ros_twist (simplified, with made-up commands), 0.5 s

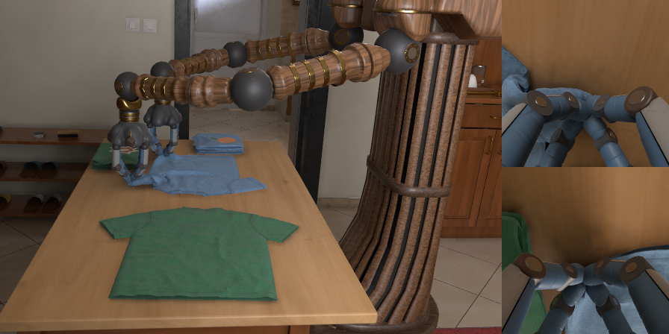R 747 -132 25, 0 0 -100, -66 75 1, 3, tips 0 -13 174, 9 -2 172, 2 10 174, -10 -3 173. L 834 121 27, 1 0 -100, 60 80 1, 5, tips 0 14 175, 6 2 171, 1 -11 174, -8 -1 173. Base. Camera 661 1616 584, -13 -94 -33, -99 11 5

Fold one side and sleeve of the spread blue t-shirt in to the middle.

right_twist: {linear: {x: 0.000, y: 0.000, z: -0.001}, angular: {x: 0.00, y: 0.00, z: 0.00}}
right_gripper: {position: 0.000}
right_thumb: {thumb_x: 0.000, thumb_y: 0.000, thumb_z: 0.000}
right_index: {index_x: 0.000, index_y: 0.000, index_z: 0.000}
right_middle: {middle_x: 0.000, middle_y: 0.000, middle_z: 0.000}
right_ring: {ring_x: 0.000, ring_y: 0.000, ring_z: 0.000}
left_twist: {linear: {x: 0.004, y: -0.003, z: -0.004}, angular: {x: 0.00, y: 0.02, z: 0.00}}
left_gripper: {position: 0.000}
left_thumb: {thumb_x: 0.000, thumb_y: 0.011, thumb_z: 0.008}
left_index: {index_x: 0.017, index_y: 0.000, index_z: 0.012}
left_middle: {middle_x: 0.000, middle_y: -0.016, middle_z: 0.012}
left_ring: {ring_x: -0.018, ring_y: 0.000, ring_z: 0.012}
cmd_vel: {linear: {x: 0.000, y: 0.000}, angular: {z: 0.000}}
